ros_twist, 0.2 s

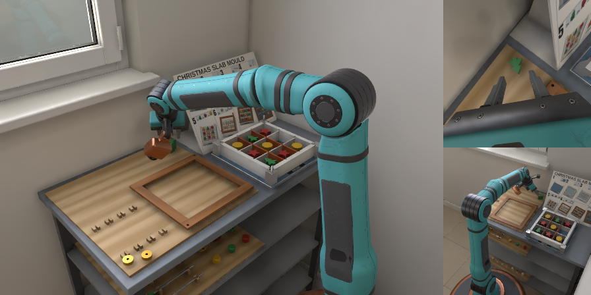R 728 -299 94, 23 -46 -86, -89 -46 0, 49. Camera 114 743 753, 32 -80 -51, -93 -38 1

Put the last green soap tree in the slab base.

twist: {linear: {x: -0.002, y: -0.001, z: -0.005}, angular: {x: 0.00, y: 0.00, z: 0.00}}
gripper: {position: 0.049}
